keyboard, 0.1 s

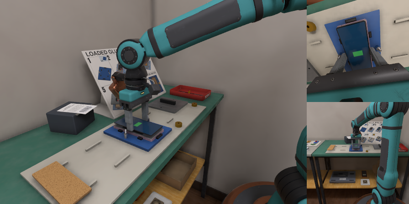R -56 274 524, 0 100 0, -55 0 -83, 71. Camera 321, 0 36 93, 100 1 0

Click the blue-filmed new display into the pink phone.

> f2 x2
